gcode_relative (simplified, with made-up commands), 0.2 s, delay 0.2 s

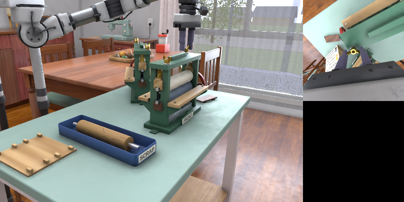R 839 114 1104, 0 0 -100, -50 -86 0, 36. Base. Camera 965 -887 1229, -24 91 -33, 97 26 1

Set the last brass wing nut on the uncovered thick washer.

G91 G1 X0.0 Y0.0 Z0.0 A0.0 B0.0 C0.0 S51.4
